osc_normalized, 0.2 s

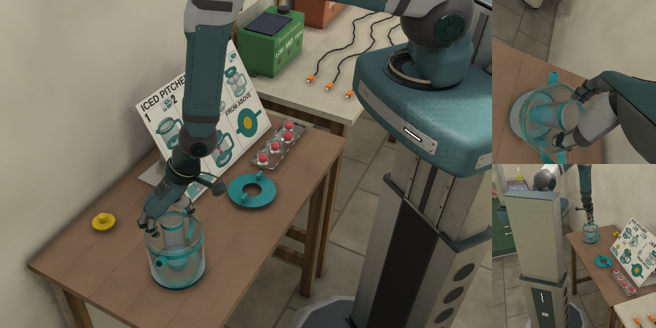R 505 -162 163, -22 -20 -96, 98 1 -22, 67, tips 15 6 124, 21 88 126, 4 88 126. Base. Camera 679 581 974, -32 -68 -65, -90 43 0

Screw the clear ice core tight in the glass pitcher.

[-0.008, 0.002, -0.008, -0.291, 0.014, 0.591, -0.34, 0.003, 0.023, 0.002, 0.000, -0.016, 0.000, 0.000, -0.016, 0.000, 0.000, 0.000, 0.000]
